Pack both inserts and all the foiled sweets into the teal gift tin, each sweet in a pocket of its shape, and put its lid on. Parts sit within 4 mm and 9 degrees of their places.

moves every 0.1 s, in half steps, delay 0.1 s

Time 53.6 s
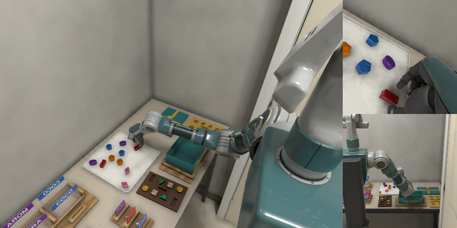C538 R464693434500600500428500569019t515523625i515570626m506544574r490540566l479539560e562651394

hold
hold
hold
R501510496t500506500i500493500
R501522496502500499500
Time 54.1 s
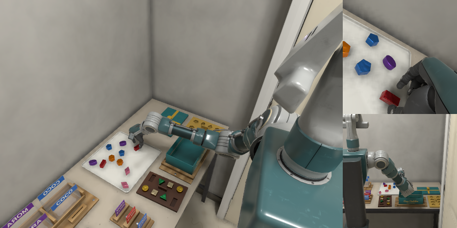C538 R463694434499600500428500569019t515523625i515570626m506544574r490540566l479539560e562652394

R501524496t500506499i500492499
R501514497t500506499i501492499
R501506497t500505500i501493500
Rt500503500
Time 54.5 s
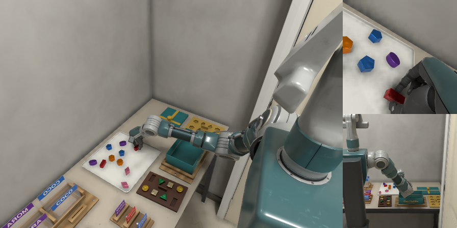C538 R463699434500600500428499569006t515531624i516560625m506544575r490540566l479539560e561652393

Rt500500499i500498499
Rt501504498i501494497m500500498r500500498l500500498
Rt501505498m500500497r500500497l501500497
Rt501507498i501494498
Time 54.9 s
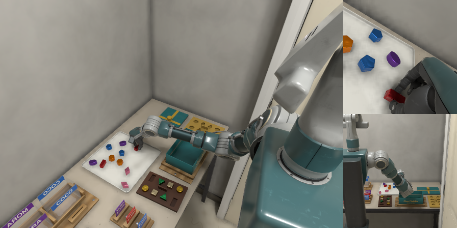C538 R463699434500600500428499569005t515531624i516558625m506544574r490540565l479539559e561653393

Rt500507499m500500497r500500497l501500497
R503494495m500500497r500500497
R509482482500498500500m500500497l500500498
R517470467500496500500m500500497r500500497l500500498
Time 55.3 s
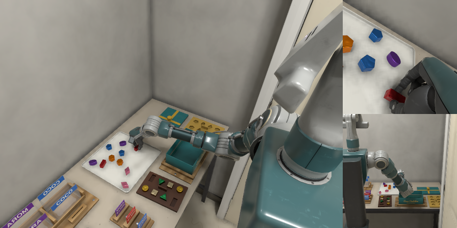C538 R463698433500600500428499569005t515532624i516559625m506544570r491540562l479539556e562653393

R529472445500490500500
R537480425499486498500t501506498m500500497r499501498l500501498
R542486415499484498500
R544488413500482500500e557500495
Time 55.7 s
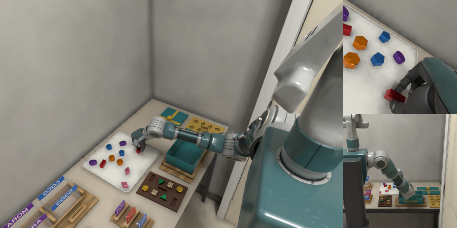C538 R468694424500600500424500565004t515532624i516559625m507544567r491540559l479540554e569654392

R544492415500482500500m500500499r500501499e557498495
R542492415500484500500e552498492
R542494415498484501500
R540496416497482499500
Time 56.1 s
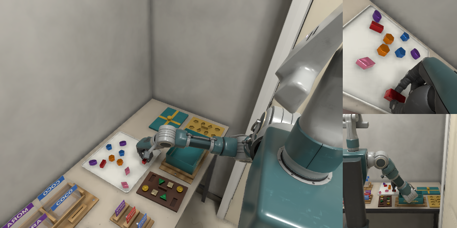C538 R477692406500600501417499555004t515532624i516559625m507544566r490541558l479540553e580654390

R537502425499482498500
R529506440500484500500
R518512463500488500500
R509516482
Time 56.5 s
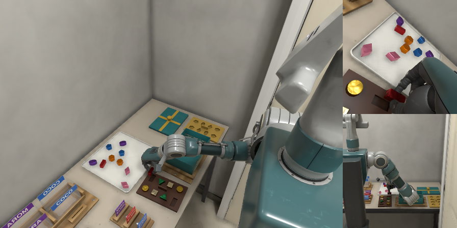C538 R484692391500600500411500545004t515532624i516559625m507544566r490541558l479540553e589654387

hold
hold
hold
hold
hold
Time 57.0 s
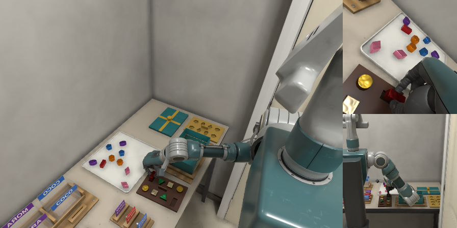C538 R486694390500600500410500543004t515532624i516559625m507544566r490541558l479540553e590654387

R499506498
R497512499
R497518497
R499518498
R501514497
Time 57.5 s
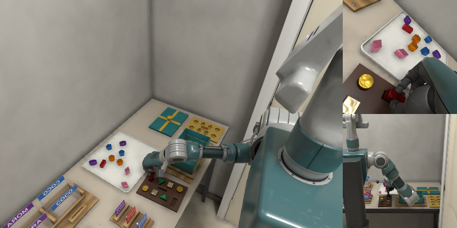C538 R485697389500600500410500543004t515532624i516559625m507544566r490541558l479540553e590654386

hold
hold
hold
R499500498t501503499i500497499
R499502498t499500500i500499500
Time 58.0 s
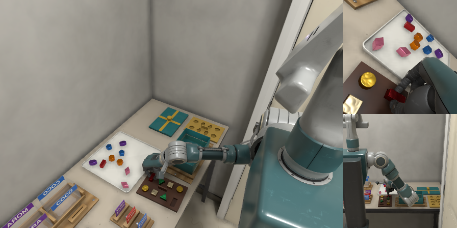C538 R485698389500600500410500543004t515532624i516559625m507544566r490541558l479540553e590654385

Rt500499500i500501500
Rt500498500i500502500
Rt500498500i500503500
R501496497t500498500
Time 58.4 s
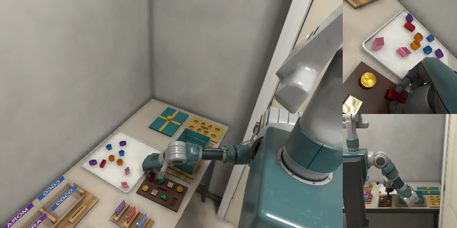C538 R485699390500600500410500543007t515530624i516560625m507544566r490541558l479540553e590655385

R496474499i499503500m500500501r500500501l500500501
R482452504500498500500t501500500i499503500m500499505r500499504l500500503
R450448514500494500500t500500501
R421460521500492500500i500502500m500501504r500499504l500500503
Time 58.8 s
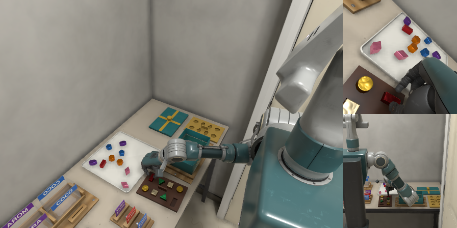C538 R483694390500600500409500542010t515529624i515563625m507544567r490541560l478540554e588654387

R402474527500490500500m500501503r500500504
R399484526500490500500m500500502r500500502l500500502
R398490528500490500500m499499503r500500502
R400494528501490502500t500500499m499500502
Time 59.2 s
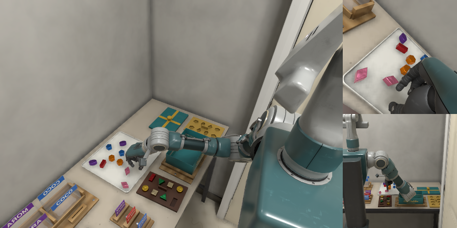C538 R463688396501600500407501536011t515528625i515565625m507544572r490540565l478540557e565654391

R398498528501490502500m500500502r500500501l500500501
R399502526501490502500m500500501r500500501
R402504527501490502500
R409510525501490502500l501499501
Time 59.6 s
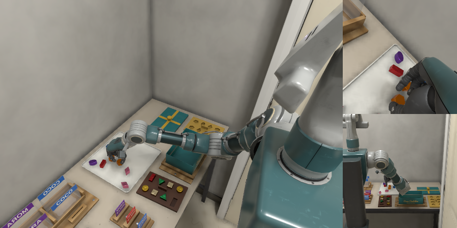C538 R444688402500600500404501530011t515529624i515565625m506544574r490540566l478540558e549651392

R426518519501492502500
R447524513501492502500
R473524507501494502500
R490520501501496502500
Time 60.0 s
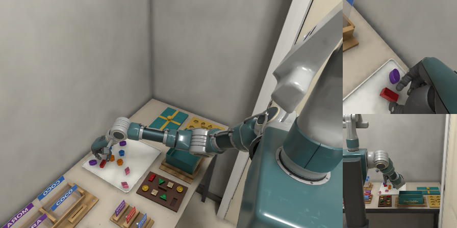C538 R427692407500600500403500523011t515529624i515565625m506543574r490540566l479539559e533645390

R499512498
hold
R501500497502500499500
hold
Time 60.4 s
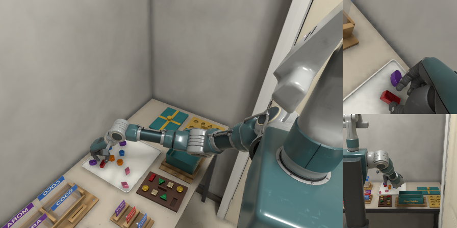C538 R427695407499600500402500521011t515529624i515565625m506543574r490540566l479539559e532645389

hold
R502510499
R502520499
R503522497500498500500
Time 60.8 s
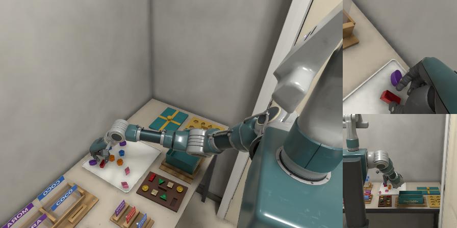C538 R427695407500600500402500521011t515529624i515565625m506543574r490540566l479539559e532645389

R501514496
hold
hold
hold
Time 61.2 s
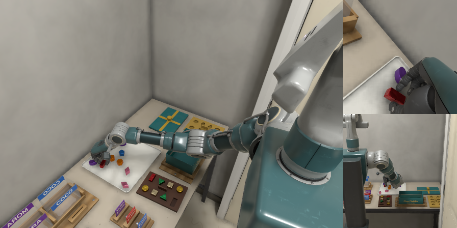C538 R427699407500600500402500521011t515529624i515565625m506543574r490540566l479539559e532646388

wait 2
Rt500504500i500496500
R502498499500502500500
Ri500495500
R501498497t500503500i500495500
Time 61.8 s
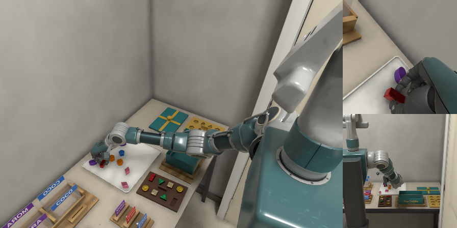C538 R427699408500600500402500521006t515532624i516562625m506543574r490540566l479539559e532646388

Rt500503500i500495500
Rt500501500i500498499
Rt501506498i501494497m500500498r500501498l500500498
R503496497i501495498m500500497r500500497
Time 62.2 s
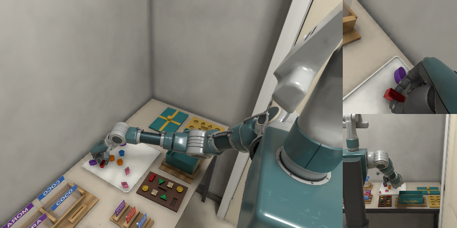C538 R427699407500600500402500521005t515532624i516560625m506544574r490540566l479539559e532646388

R512478492t501508498i501494498l500500497
R526460483500502500500i501494499m500500497r500500497
R554458470500504500500t500506499m500500497r500500497l501501498
R578470456500506500500m500500497r500500497l501501498
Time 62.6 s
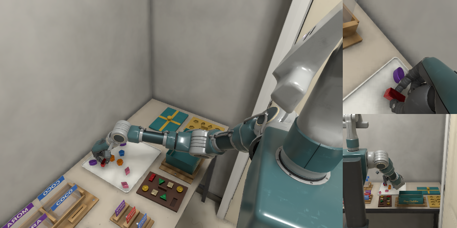C538 R432693404500600500403500523004t515533624i516560626m506544570r490540562l479540556e538648390

R593482450500506500500
R594488447500506500500m500500497r500501498l500500498
R592492448500506500500
R592494448499506498500
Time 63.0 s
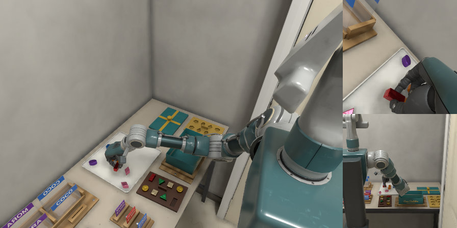C538 R451690394499600500404499527004t515533624i516559626m506544567r491541560l479540554e557654390

R594496447499506498500t501507498m500500498r499501499l500501499
R594496447499506498500
R594496447499506498500e584504492
R592494448500508500500e584500492
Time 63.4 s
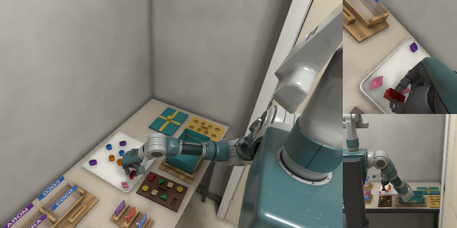C538 R470689384499600500405500531004t515533624i516560626m506544565r490542559l479541553e574656387

R592494448500508500500e584496488
R592496448499506498500
R592496448499506498500
R592500448499506498500
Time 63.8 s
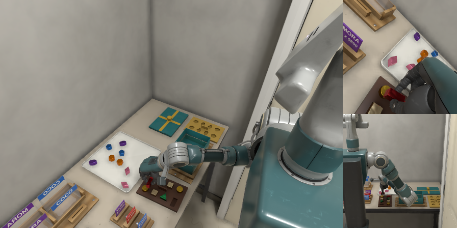C538 R486688375499600500406499535004t515533624i516560626m506544565r490542559l479541553e587656385

R591504448500506500500
R585508452500506500500
R570516461499506498500
R551524469499506498500
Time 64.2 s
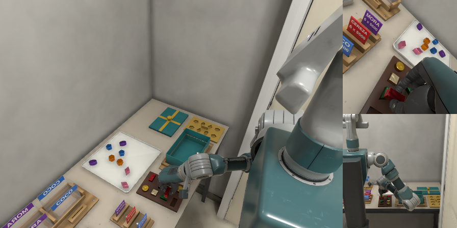C538 R505689364499600499408500540004t515533624i516560626m506544565r490542559l479541553e608651377

R528526483
R512524490500502500500
R501514497
hold
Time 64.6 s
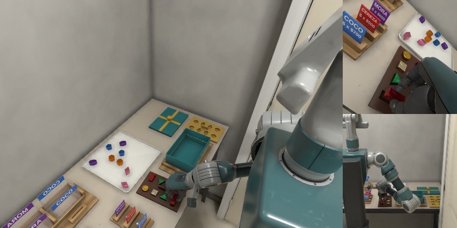C538 R509694362499600499409500542004t515533624i516560626m506544565r490542559l479541553e612650374

hold
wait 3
R497500499
hold
R497500499
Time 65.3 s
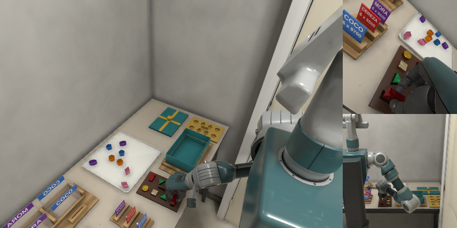C538 R509694362499600499409500542004t515533624i516560626m506544565r490542559l479541553e612651374

hold
hold
R499506498502504499500
R499512498
R499518498500504500500
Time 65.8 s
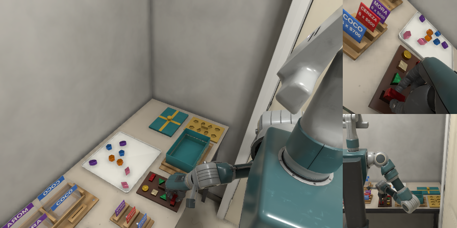C538 R509695362500600500410500544004t515533624i516560626m506544565r490542559l479541553e612651372

R500520500500502500500
R500516500
hold
hold
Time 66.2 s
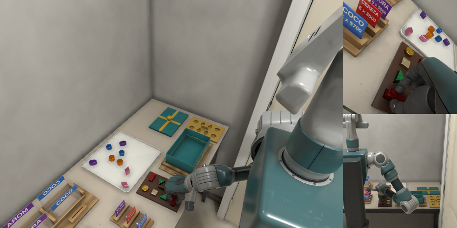C538 R509698362500600500411500545004t515533624i516560626m506544565r490542559l479541553e612652371

hold
R499502498t500503499i500497499
Rt501500500i500499500
Rt500499500i500501500
Rt500498500i500502500
Rt500498500i500502500
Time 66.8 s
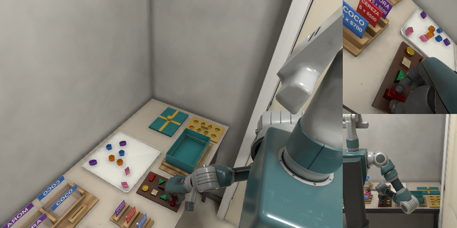C538 R509698362500600500411500545006t515532624i516561626m506544565r490542559l479541553e612652371

R498496501t500497500i500503500
R493476504t500492500i500509500m500500502r500500502l500499502
R485454513i499509500r500498503l500499504
R467450534500498500500m500500507r500498504e466500544
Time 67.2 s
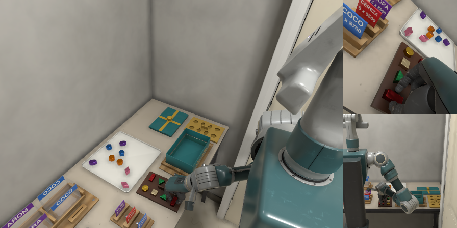C538 R508695363499600500411500545014t515526624i516566626m506544566r490541560l478541554e610652373

R452462553r500498503l500500503e450500556
R449480558500498500500m500500505r500500502
R458496545500498500500r500500502l500500502
R474508525500498500500m500500502
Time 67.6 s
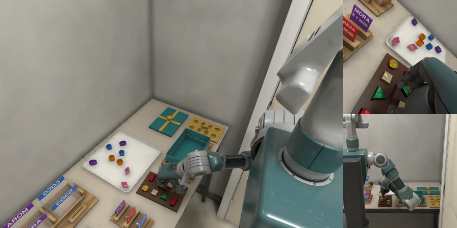C538 R500689372500600500410500543020t515523624i515571626m506544572r490539563l478540557e603652381

R490514509r500500502
R500512500
R501506497r500501501l501499501
Rr500501501
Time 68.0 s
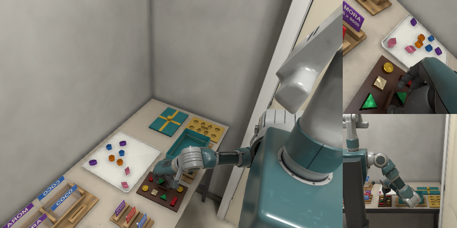C538 R497691376500600499410500543020t515523624i515571626m506544574r490540565l478540559e600652382

hold
hold
Re504514472
Re506528439
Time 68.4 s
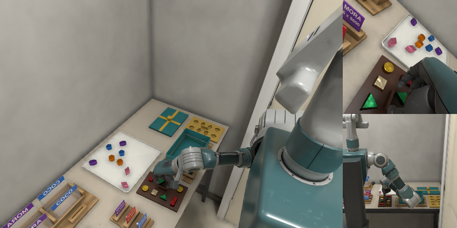C538 R497691376500600500410500543020t515523624i515571626m506544574r490540566l479539560e600653381

Re504536419
Re501532416
R501500497e496530413
Re491526413
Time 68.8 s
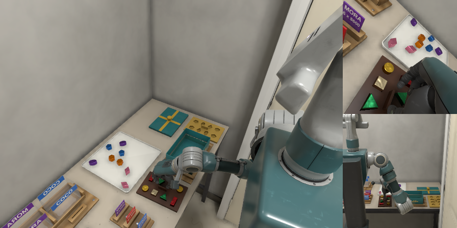C538 R497691376499600499410500543020t515523624i515571626m506544574r490540566l479539560e600660364

Re485524412
R501500497e479520412
Re480514423
R501500496
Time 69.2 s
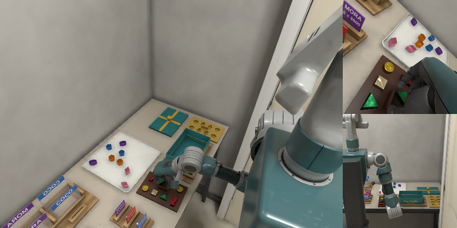C538 R497691376499600499410500543020t515523624i515571626m506544574r490540566l479539560e598664350

hold
hold
R500502500t500499500i500500499
R498504501t500493500i500506499e504498518
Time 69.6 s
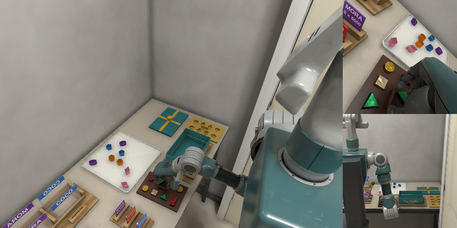C538 R497691376499600500410499543020t515523624i515571626m506544574r490540566l479539560e596664345

R498508501t500490500i500510500e508496527
R499510503e508496527
R500518500e509496514
R501522497
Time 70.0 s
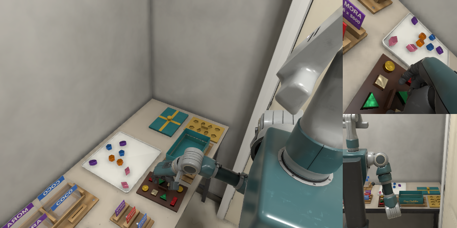C538 R497693376499600500410500543033t515514624i515581626m506544574r490540566l479539560e597664348

R501522496
R501520497
R499512498
hold
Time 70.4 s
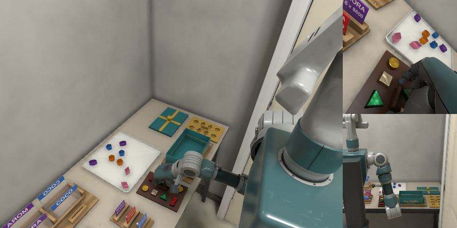C538 R497698376499600500410500543035t515513624i515581626m506544574r490540566l479539560e599664348

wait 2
Rt500506500i500495500
hold
Rt500506500i500495500
Rt500504500i500494500
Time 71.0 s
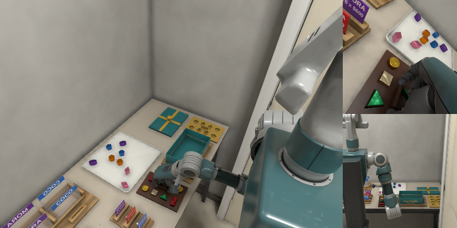C538 R497698376499600500410499543028t515517624i515577626m506544574r490540566l479539560e598664348

Rt500504500i500494500
Ri500494500
Rt500499500
Rt500504499i500494499r500500499
Rt500510498i501489497m500500497r500500497l500500497
Rt501516497i502485496
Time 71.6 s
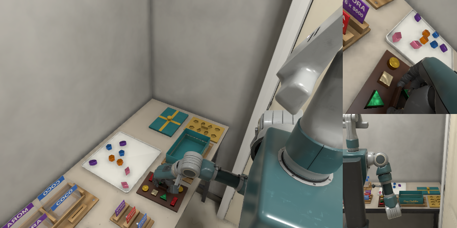C538 R497698376499600500410499543023t515520624i515571626m506544574r490540566l479539559e598664348

Ri502486497m500500497r500500497l501500497
R499496498500498500500t501516497i502486497m500500497r500500497l501501498
R499482498500494500500m500500497l501501498
R500462500500488500500t501515497m500500497r500500497l500500498
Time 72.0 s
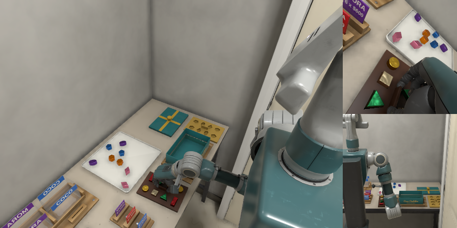C538 R497698376499600500409500542021t515521624i515571625m507544570r490540562l479539556e598664348

R503434503500472500500m500500497r500500497l500500498
R507414508500454500500
R516404524500444500500m500500497r500501497l500501498
R526408542500442500500
